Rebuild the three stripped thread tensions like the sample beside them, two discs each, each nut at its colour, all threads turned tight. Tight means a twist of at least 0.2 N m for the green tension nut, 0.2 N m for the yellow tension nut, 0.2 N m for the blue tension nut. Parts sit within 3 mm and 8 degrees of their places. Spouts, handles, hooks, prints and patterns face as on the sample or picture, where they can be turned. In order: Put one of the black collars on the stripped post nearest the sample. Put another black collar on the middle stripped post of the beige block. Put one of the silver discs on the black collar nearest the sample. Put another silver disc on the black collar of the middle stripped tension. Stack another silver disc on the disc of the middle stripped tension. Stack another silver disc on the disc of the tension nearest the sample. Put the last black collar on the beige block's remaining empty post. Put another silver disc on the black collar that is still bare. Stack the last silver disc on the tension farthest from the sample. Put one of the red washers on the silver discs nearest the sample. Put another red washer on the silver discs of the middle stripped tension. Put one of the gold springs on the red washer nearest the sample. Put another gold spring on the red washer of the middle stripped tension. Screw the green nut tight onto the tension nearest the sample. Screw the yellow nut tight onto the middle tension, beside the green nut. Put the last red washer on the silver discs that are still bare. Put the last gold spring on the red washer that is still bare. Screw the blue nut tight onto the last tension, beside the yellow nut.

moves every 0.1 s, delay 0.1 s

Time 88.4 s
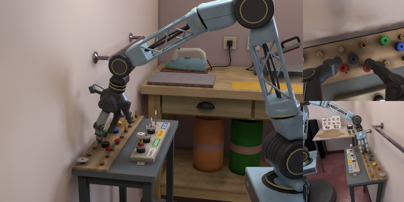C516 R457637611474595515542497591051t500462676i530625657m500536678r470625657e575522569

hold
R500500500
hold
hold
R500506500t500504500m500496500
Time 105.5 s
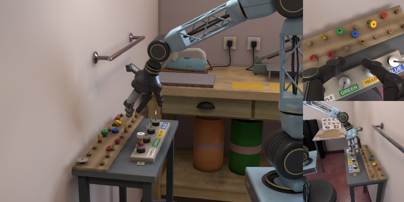C516 R480623628465590526558500581035t500470676i530625657m500528678r470625657e605516575

R470504457500498501500
R470505458500498500500
R469506458500498500500
R469508457
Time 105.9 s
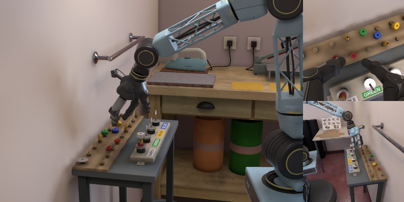C516 R468625610464590525556500583035t500470676i530625657m500528678r470625657e596517572

R470507457500498501500
R470508457
R470509458499498500500
R470511458499498500500
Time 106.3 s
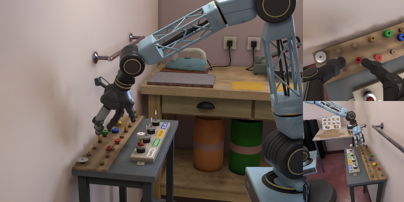C516 R455628593464590524555500584035t500470676i530625657m500528678r470625657e586519567

R470511459500497501500
R473512463500498501500
R478513468e477508483
R486512480
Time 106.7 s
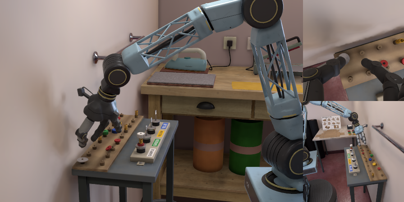C516 R444633578463590523553500585035t500470676i530625657m500528678r470625657e575522561

R492510489500499501500
hold
hold
hold
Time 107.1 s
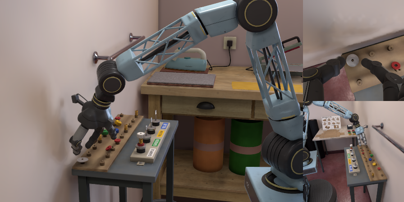C516 R442636575462590523552500585035t500470676i530625657m500528678r470625657e572523559

R500500500
hold
R500504500t500503500m500497500
R500510501t500505500m500495500
R500515501
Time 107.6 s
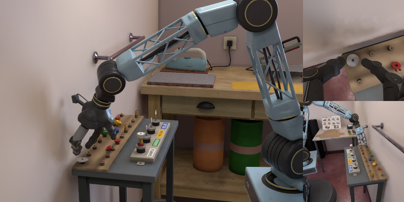C516 R442637575462590523552500585032t500471676i530625657m500527678r470625657e572524559

R500516500t500505500m500495500
R500513500t500505500m500495500
R500509500t500505500m500495500
Rt500505500m500495500
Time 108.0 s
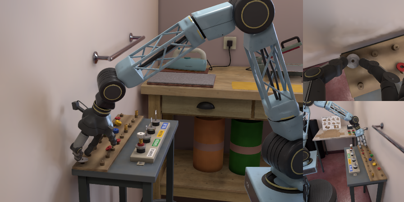C516 R442643575462590523552500585020t500477676i530625657m500521678r470625657e569525558

R500501500t500505500m500495500
Rt500505500m500495500
Rt500505500m500499500
R500501500t500502499m500495498r500499501
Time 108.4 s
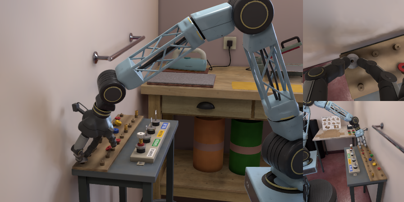C516 R442643575462590523552500585013t500482676i530625657m500518679r470625657e569525558

Rt500506497i500497503m500489495r500495505
Rt500509496i500492507m500483493r500493506
Rt500510496i500491508m500483493r500493506
R500500500i500491507r500492506
R500498500i500491506r500492506
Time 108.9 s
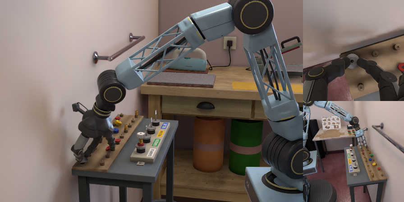C516 R442643575462590523552500585013t500481676i530617664m500518678r470618663e569525558

R500493500t500509496i500492505m500485494r500492506
R501487502t500505498i500492505m500490497r500492505
R508479512t500504498i500492505m500492497r500493504
R517474524r500496502
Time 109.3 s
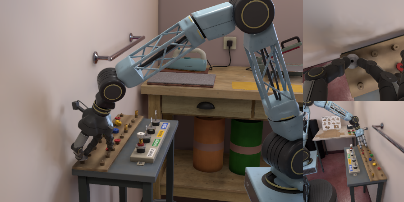C516 R442640575462590523552500585013t500481676i530606671m500517678r470607670e572523559

R525475535r500496502
R529481540i500499500r500496502
R532487544500499499500
R532489545
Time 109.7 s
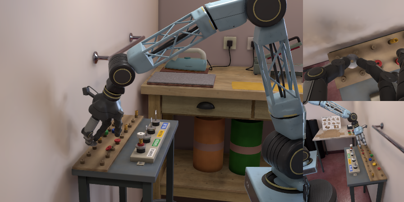C516 R453631590462590523552501586013t500481676i530602673m500517678r470602673e585519566

R532490545t500506498i500497501m500491497r500497501
R532492544t500505498m500493497
R533492545i500498501r500499500
R532494545
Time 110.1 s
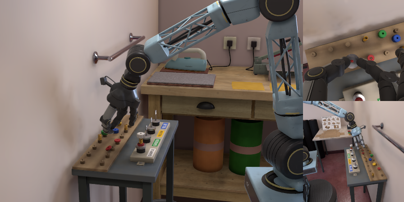C516 R466627608462590522551500586013t500481676i530599674m500517678r470599674e597517572

R532494545i500501500r500501500
R532495545
R533495545
R533495545500499500500
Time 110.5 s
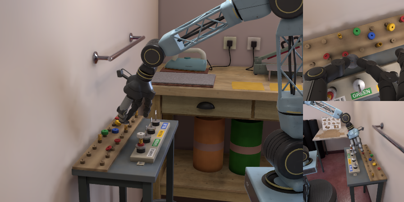C516 R479625626462590522551500586013t500481676i530600674m500517678r470600674e606516575

R532496545
R532497545
R532498545500500499500t500506498i500499500m500491497r500499500
R532499544t500505498m500493497
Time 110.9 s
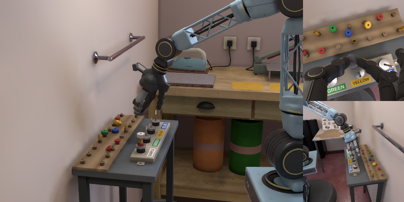C516 R492623644461590522550501587013t500481676i530600674m500517678r470600674e611516577

R530499541
R525501535i500501500r500501500
R518502525
R511503515m500492497
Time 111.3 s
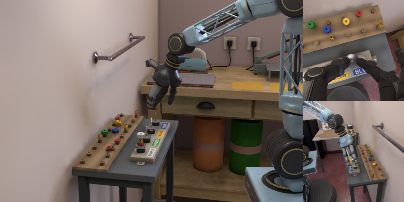C516 R504623660462590521550501587013t500481676i530600674m500517678r470600674e612516578

R505502507
hold
hold
hold
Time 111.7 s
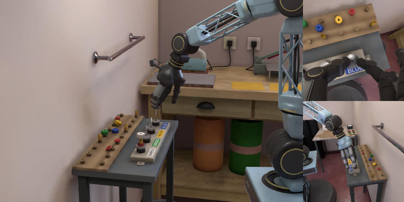C516 R506624663462590522550500587013t500481676i530600674m500517678r470600674e612516578

R500502500
R499504501
R499506501
R500505501
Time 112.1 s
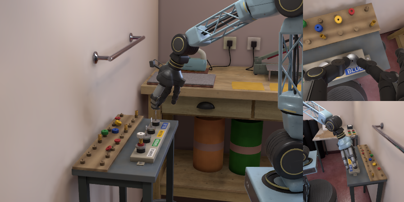C516 R505625663462590522550500587013t500481676i530600674m500517678r470600674e610516578

R501504501
R500503501
R499504500
R500503500
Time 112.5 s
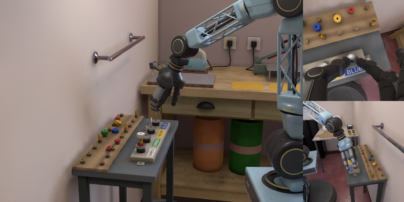C516 R505627663462590522550500587013t500481676i530600674m500517678r470600674e609516578

R500502500
hold
hold
hold
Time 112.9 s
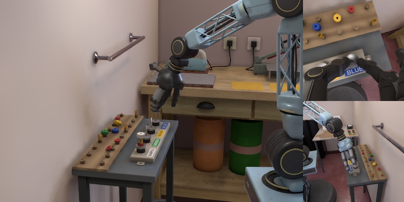C516 R505628663462590522550500587013t500481676i530600674m500517678r470600674e609516578

R500504500
R500510500
R500514500
R501515500
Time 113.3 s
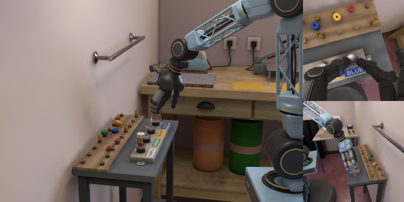C516 R505631663462590522550500587013t500481676i530600674m500517678r470600674e607516578

R501514500
R500513500
R500510500
R500507500
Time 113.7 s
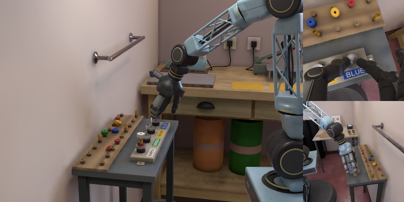C516 R505636663462590522550500587013t500481676i530600674m500517678r470600674e604517578

R500503499
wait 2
R500500500
hold
R500500500500499500500t500504499i500503498m500494498r500503498
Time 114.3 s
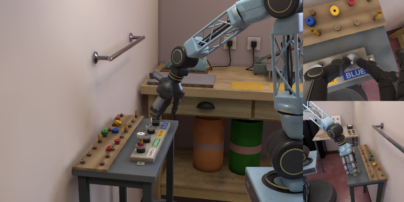C516 R505637663462590522550500587013t500481676i530600674m500517678r470600674e603517578

Rt500499499i500512493m500499499r500512493
R500500500500499500500t500494500i500520487m500505500r500521486
R500500500500498500500t500493500i500520485m500508500r500518487
Ri500511491r500513490
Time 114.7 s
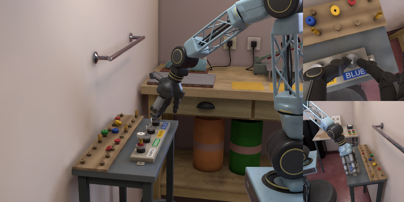C516 R505637663462590521548500588021t500476676i530619662m500521678r470618662e603517578

R500499500500498500500i500505496
R500495500i500503497
R500489500i500505496
R498479497499501500500
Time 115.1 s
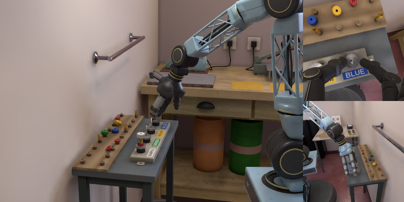C516 R505635663461590520547500588028t500474676i530623659m500525678r470625657e604517578

R495467493499502499500
R490465484499505497500
R485473474498508495500
R479485467497510493500
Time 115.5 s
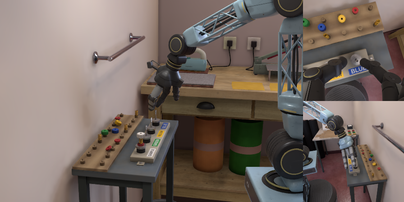C516 R502623657466592521553500585028t500474676i530624657m500525678r470625657e610516577

R477493464497510493500
R477499464497510493500
R477501464498511493500
R477503464498511493500
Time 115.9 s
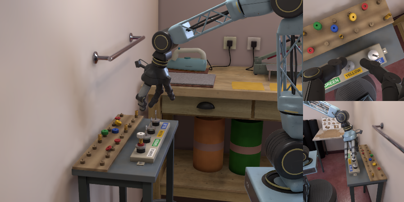C516 R493621643478595522565497576028t500474676i530624657m500525678r470625657e604516576

R477505464498511493500
R478506464498510494500
R478508464499510494500
R479509464499511494500
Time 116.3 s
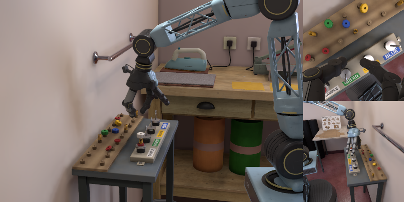C516 R484624628490597522575493566028t500474676i530624657m500525678r470625657e593518573

R478510464500511493500
R478512465500511493500
R477513464500511493500e462511483
R479515466500510494500
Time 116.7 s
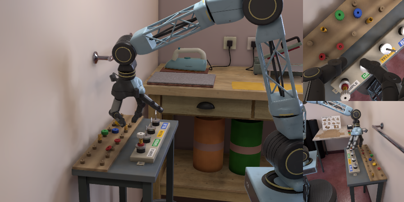C516 R476628614503597523584485553028t500474676i530624657m500525678r470625657e578521568

R481516469501509495500
R486516478501507496500
R492514488
R496510495
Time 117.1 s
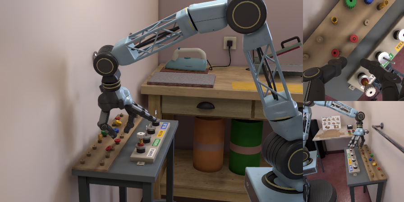C516 R470635604511597523587479544028t500473676i530624657m500525678r470625657e567525563

R500504499
hold
hold
hold
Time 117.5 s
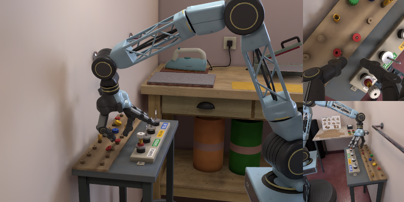C516 R470636603511597523587479544028t500473676i530624657m500525678r470625657e566526563

R498502501500501500500
R497504502
R496506503
R497507503
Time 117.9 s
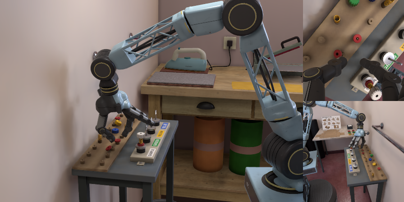C516 R469637604511597523588479544028t500473676i530624657m500525678r470625657e565526563

R498509502
R499510500
R500507500
R500504500
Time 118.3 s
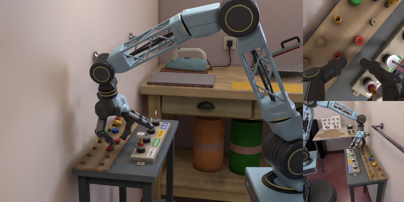C516 R468641605511597523588479544028t500473676i530624657m500525678r470625657e563527563

R498503500
R496503499
R494502499
R495501500
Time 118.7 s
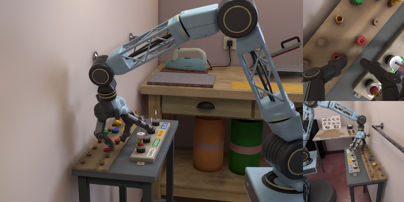C516 R467642604511597523588479544028t500473676i530624657m500525678r470625657e561528562

R496500500
R497500500
R498497500
R500494500
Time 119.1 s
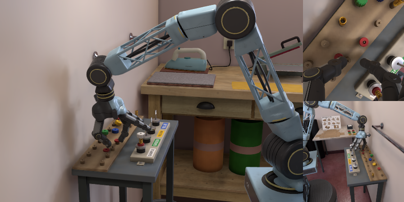C516 R465641604511597523588479544028t500473676i530624657m500525678r470625657e560528562

R501492499
R502491497
R502493496
R502495496
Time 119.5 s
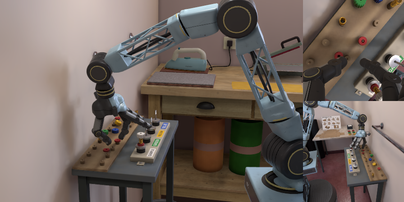C516 R466638603511597523588480544028t500473676i530624657m500525678r470625657e562527562

R502498498
hold
hold
hold
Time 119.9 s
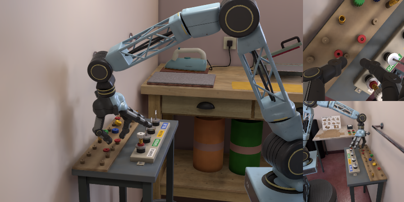C516 R466638603511597523588479544028t500473676i530624657m500525678r470625657e563527562

R496503501
R492506503
R491511503
R495513502
R498512501
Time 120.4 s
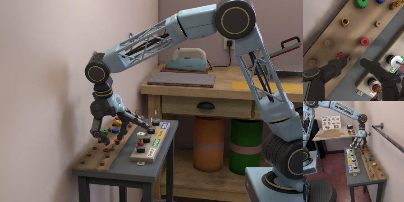C516 R464641604511597523588479544028t500473676i530624657m500525678r470625657e558529562

R499509501
R499505501
R499503502
R497503504t500498501
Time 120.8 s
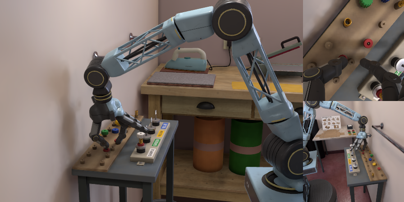C516 R463643604511597523588480544026t500475675i530624657m500525678r470625657e558529562

R496503506t500497501
R495503506t500496502
R496502506
R497502505t500495502
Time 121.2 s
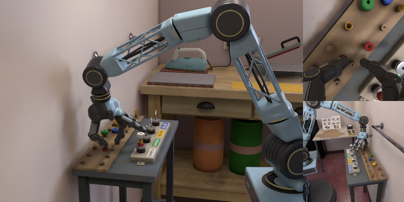C516 R461643606511597523588480544026t500476675i530624657m500525678r470625657e556530562

Rt500494502
R499500502t500494502
R500496501
R502492499t500494502
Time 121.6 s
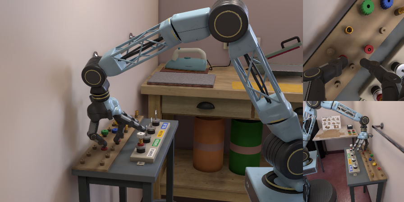C516 R461643607511597523588480544028t500474676i530624657m500525678r470625657e555531563

R505488496t500497501
R506487495t500502499
R505489496t500503499
R503494498t500503499
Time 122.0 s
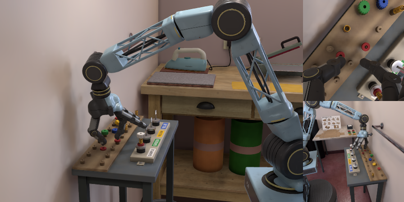C516 R462638606511597523588480544031t500471677i530624657m500525678r470625657e559529562

hold
R500500500
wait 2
Rt500497501m500503501
Rt500482506m500519505
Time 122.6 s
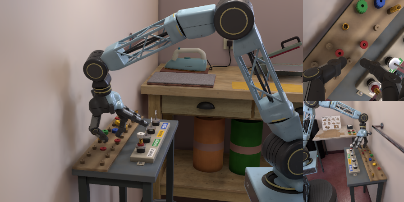C516 R463637605511597523588479544030t500472676i530624657m500525678r470625657e559529562

Rt500458506m500540505
Rt500443500m500555500
Rt500452494m500546495
Rt500470492
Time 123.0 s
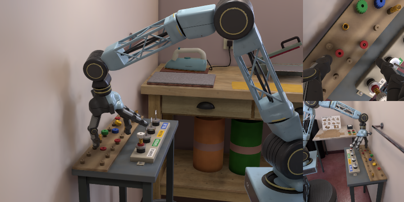C516 R463637605511597523588479544136t500421681i530624657m500580681r470625657e559529562

Rt500486495
Rt500494498
hold
R500498500t500503500m500497500
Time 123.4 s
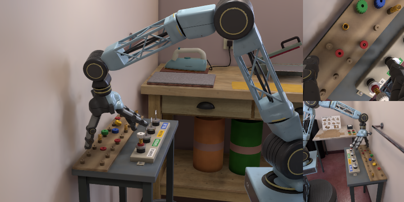C516 R463637605511597523588479544152t500407676i530624657m500590678r470625657e559529562

R500496500t500507500m500493500
R500493500499499500500t500509500m500491500
R499491500499498501500t500510499m500490499
R498491501500497503500t500509499m500490499
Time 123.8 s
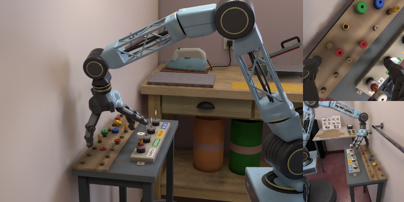C516 R463635605510597522587480545138t500418676i530624657m500579678r470625657e560528563

R497494500500497503500t500508500m500490500
R497498500499496503500t500507500m500490500
R497500500499496504500t500506500m500490500
R498500500500496504500t500507499m500489500
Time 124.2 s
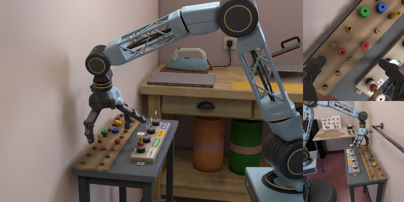C516 R461634605505597522586485549116t500427676i530624657m500566678r470625657e563527564

R497500500500496504500t500507499m500489500
R496502500500496503500t500508499m500489500
R497502501500496504500t500508500m500489500
R497502500500496504500t500509500m500489497
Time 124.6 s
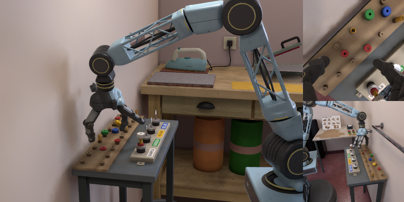C516 R460634605499597522583489554094t500435676i530624657m500553678r470625657e566526564

R497502500500496504500t500509500m500489492
R496503500500496503500t500510500m500489488
R497504500500496503500t500509500m500490486
R497504500500496504500t500509499m500490490
